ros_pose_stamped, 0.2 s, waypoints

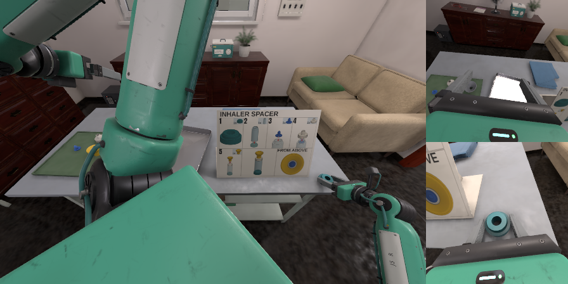R 699 -2 19, 41 70 -59, 86 -51 0, 57. L 113 605 426, 58 62 -52, 71 -70 -3, 110. Base. Camera 105 64 579, 44 55 -71, 78 -63 0
right_pose: {position: {x: 0.6991, y: -0.0021, z: 0.0190}, orientation: {x: -0.775, y: -0.440, z: -0.394, w: 0.226}}
right_gripper: {position: 0.0569}
left_pose: {position: {x: 0.1128, y: 0.6050, z: 0.4260}, orientation: {x: -0.807, y: -0.332, z: -0.444, w: 0.202}}
left_gripper: {position: 0.1100}
base: {forward: 0.0000, left: 0.0000, turn_left: 0.000}

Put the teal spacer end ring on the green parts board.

right_pose: {position: {x: 0.6988, y: -0.0019, z: 0.0190}, orientation: {x: -0.775, y: -0.440, z: -0.394, w: 0.226}}
right_gripper: {position: 0.0469}
left_pose: {position: {x: 0.1132, y: 0.6050, z: 0.4258}, orientation: {x: -0.807, y: -0.332, z: -0.445, w: 0.202}}
